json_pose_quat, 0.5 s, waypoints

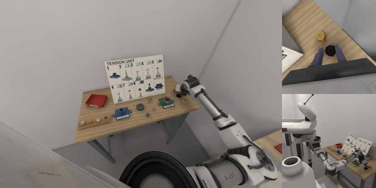R 849 -66 39, 55 8 -83, 14 -99 0, 38. Base. Head 21 45. Camera 246 29 555, 66 25 -71, 36 -93 0
{"arm": {"position": [0.849, -0.066, 0.039], "rotation": [0.022, -0.955, -0.067, -0.289], "gripper": 0.038}, "base": [0.000, 0.000, 0.000], "head": [0.369, 0.789]}

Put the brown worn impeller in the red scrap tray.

{"arm": {"position": [0.786, -0.017, 0.076], "rotation": [0.050, -0.943, -0.166, -0.284]}}
